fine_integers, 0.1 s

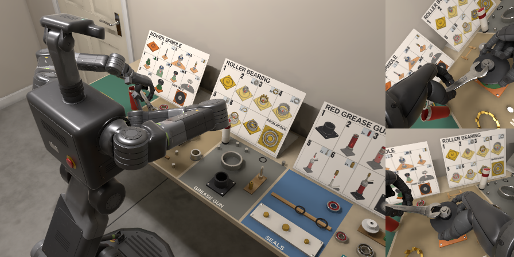R 368 76 115, 33 59 -73, 87 -50 0, 59, tips 15 -2 125, 15 97 126, 7 45 63, -10 42 56, -22 42 51. L 408 193 152, 1 0 -100, -93 38 -1, 14, tips 15 -32 124, 23 -61 125, 6 -61 125, -10 -43 56, -22 -42 51. Base. Camera -384 -811 1054, 56 51 -65, 67 -74 0
36789,7553,11532,-22707,-13168,-8869,5864,1469,-246,12466,1516,9727,12568,655,4508,6294,-994,4217,5633,-2171,4164,5142,40782,19267,15226,-17502,25991,-44,1434,1508,-3195,12414,2328,-6135,12518,611,-6124,12530,-994,-4298,5555,-2180,-4179,5090,0,0,0

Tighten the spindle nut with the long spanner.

36817,7601,11497,-22712,-13179,-8895,4314,1577,2142,12527,1600,7310,12723,657,4436,6255,-1043,4170,5680,-2107,4080,5205,40700,18803,15054,-17505,25990,-46,0,1644,-5472,11540,2175,-5059,12140,554,-4978,12031,-1005,-4320,5516,-2138,-4167,5123,-16,-6,1
